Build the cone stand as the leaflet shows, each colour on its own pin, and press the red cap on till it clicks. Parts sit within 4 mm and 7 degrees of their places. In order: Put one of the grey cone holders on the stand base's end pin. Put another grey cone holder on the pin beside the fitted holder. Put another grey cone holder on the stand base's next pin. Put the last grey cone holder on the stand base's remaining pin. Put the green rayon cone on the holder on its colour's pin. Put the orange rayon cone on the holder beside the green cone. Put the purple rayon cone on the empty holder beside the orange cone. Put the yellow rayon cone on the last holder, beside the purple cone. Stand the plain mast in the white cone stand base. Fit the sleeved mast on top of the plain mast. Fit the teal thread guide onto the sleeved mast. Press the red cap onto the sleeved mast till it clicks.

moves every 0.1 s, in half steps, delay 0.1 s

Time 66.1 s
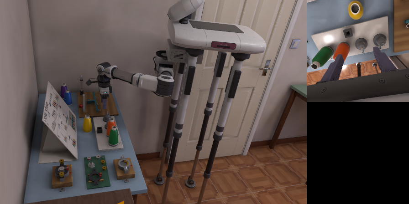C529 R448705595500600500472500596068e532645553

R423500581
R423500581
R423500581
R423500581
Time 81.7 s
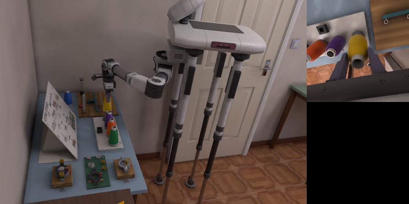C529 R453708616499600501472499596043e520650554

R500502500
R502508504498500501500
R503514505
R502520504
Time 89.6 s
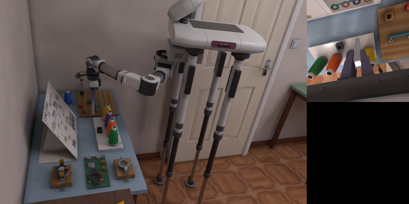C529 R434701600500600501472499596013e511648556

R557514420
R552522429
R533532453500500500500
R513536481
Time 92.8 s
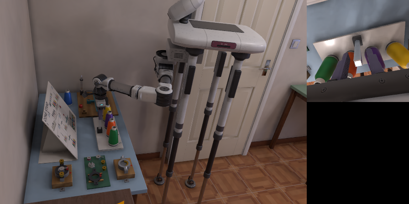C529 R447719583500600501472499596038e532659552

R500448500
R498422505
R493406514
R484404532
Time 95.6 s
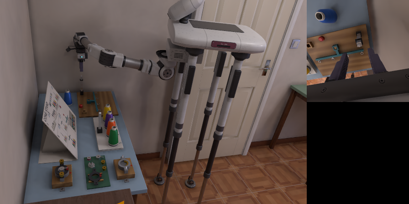C529 R394698695500600499472501596044e450643624

R499510498
hold
hold
R502516499
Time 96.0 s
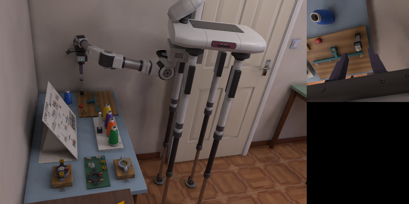C529 R394702695500600500472500596044e449644624

R502532499
R500546500
R500550500
R501544502
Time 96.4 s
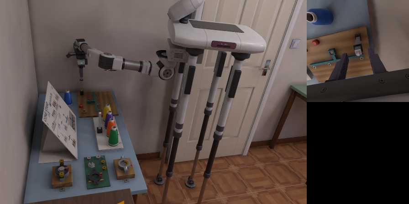C529 R394709695500600500472500596044e449647623

R502532499
R500516500
hold
hold
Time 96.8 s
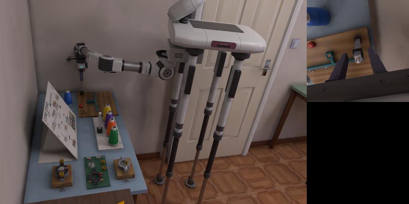C529 R394715695500600500472500596044e449651623

R500500500502500499460
R500500500502500499460
R500500500500500500460
hold
hold
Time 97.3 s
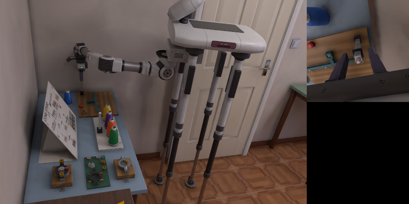C529 R394715695500600501472499596044e449651623

R500500500500500500465
hold
hold
hold
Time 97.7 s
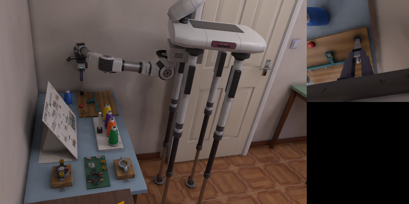C529 R394715695500600500472500596013e449651623

hold
R500480500
R500458500
R500442500
R501436497
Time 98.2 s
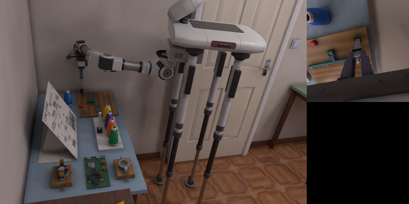C529 R394709695500600500472500596013e449649623

R507426483
R518420463
R532434436
R541454414
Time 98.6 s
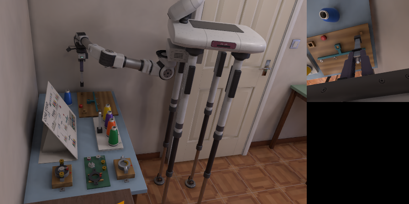C529 R397693689499600500472499596013e451641619

R545468403
R546474401
R548474402
R548474402
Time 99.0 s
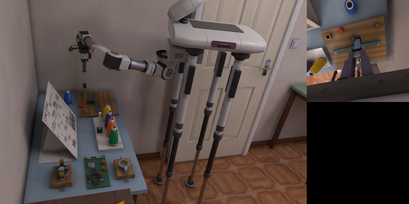C529 R406686669499600501472499596013e460636599

R547476400
R547476400
R548474402
R548474402
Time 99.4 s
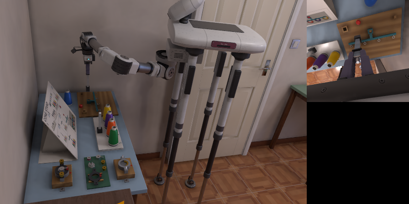C529 R417681647500600500472499596013e475634582

R546474401
R546476401
R547476402
R548474402
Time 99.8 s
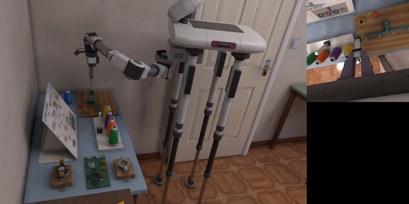C529 R427675626500600500472500596013e492633568

R548474402e585496464
R547476402e594474473
R547476402e593474480
R547474402e584492482
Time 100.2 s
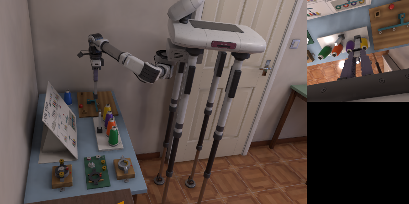C529 R437670604500600500472500596013e511632560

R547480402
R541490410
R527512441
R512532474e527504496
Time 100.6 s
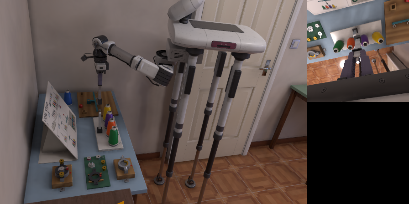C529 R446667584500600500472500596013e528632556

R504528494e516492501
hold
hold
hold
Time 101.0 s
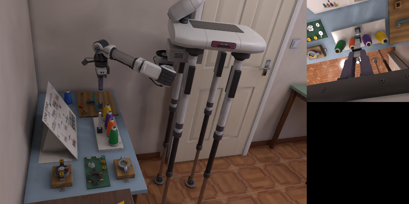C529 R447671583500600500472500596013e531632556

R497514499
R497528499498500501500
R498536501
R498534501
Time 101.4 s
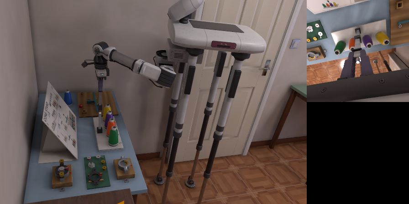C529 R447675583500600499472501596013e531634556

R498530501
R499524498
R500522500
R500522500
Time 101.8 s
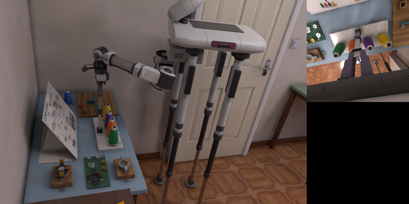C529 R446681583500600499472501596013e532637555

R500520500
R500518500
R500510500
hold
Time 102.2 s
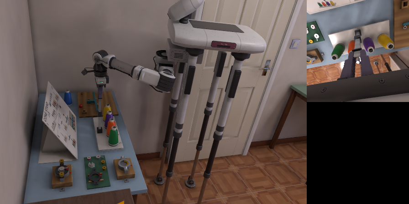C529 R446685583500600499472501596013e532639554

hold
R500502500500500500531
hold
hold
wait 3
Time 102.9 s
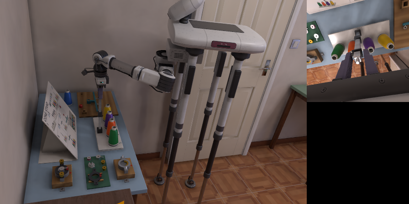C529 R446686583500600499472501596033e532640554

hold
hold
hold
hold
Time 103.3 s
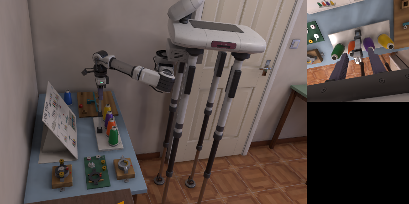C529 R446686583500600499472501596044e532640554

R500476500500500500504
R498450501
R493424508
R485412516
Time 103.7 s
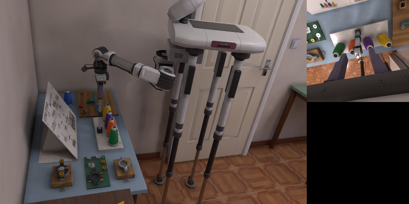C529 R446679583500600499472501596048e531637555

R468414531
R451426546
R438450561
R429472569
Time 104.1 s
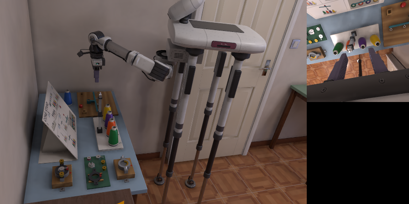C529 R438661591500600499472501596048e522627559

R426490573e415476536
R424498574
R424500574
R424500574
